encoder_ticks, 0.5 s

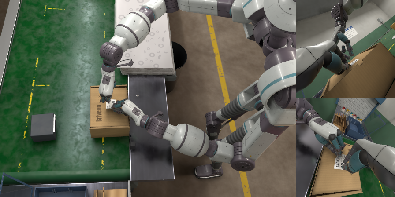R joints 85 35 -81 88 86 -52 -25, 738 -23 148, 0 -3 -100, 32 95 -3, 0, tips 21 47 153, 24 70 155, 9 55 93. L joints 18 10 -15 106 46 -20 -41, 707 27 125, 71 -31 -63, -50 40 -77, 0, tips 22 -53 151, 25 -67 154, 9 -56 79. Torso joints 521. Base. Camera 692 777 1480, -10 -51 -85, -100 5 8
3012,2446,1124,3044,3024,1454,1769,0,21,47,153,24,70,155,9,55,93,2252,2164,1878,3258,2571,1817,1578,0,22,-53,151,25,-67,154,9,-56,79,521,0,0,2048

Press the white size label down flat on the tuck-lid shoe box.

3006,2440,1110,3039,3024,1469,1757,0,21,47,153,24,70,155,8,55,92,2253,2164,1878,3258,2570,1816,1577,0,28,-74,142,30,-41,141,9,-56,79,521,0,0,2048
